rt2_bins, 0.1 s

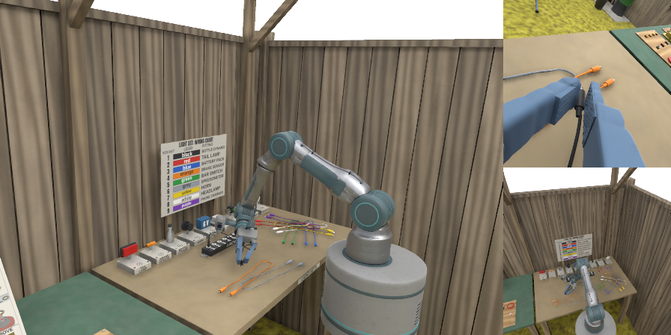R 480 130 913, -42 77 -48, 81 56 18, 10. Base. Camera -216 1317 1619, 48 -85 -23, -86 -50 5

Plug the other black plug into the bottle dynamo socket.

0 140 143 131 121 117 132 239 128 128 128
